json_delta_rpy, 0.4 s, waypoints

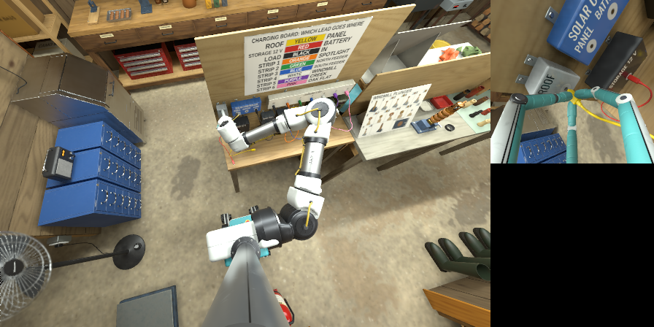R 660 -41 246, 75 0 -67, -67 -1 -75, 6, tips 0 -6 197, 10 5 198, -10 5 198. Base. Camera 39 -20 1046, 36 -9 -93, -24 -97 0

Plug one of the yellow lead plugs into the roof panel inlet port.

{"arm": {"position": {"x": 3.0, "y": -0.5, "z": 0.4}, "rotation": {"roll": 0.1, "pitch": -0.2, "yaw": 0.0}, "grip": 0.10, "thumb": {"thumb_x": 0.0, "thumb_y": 2.5, "thumb_z": -1.0}, "index": {"index_x": -31.5, "index_y": -7.0, "index_z": -14.5}, "middle": {"middle_x": 32.0, "middle_y": -8.0, "middle_z": -15.5}}}
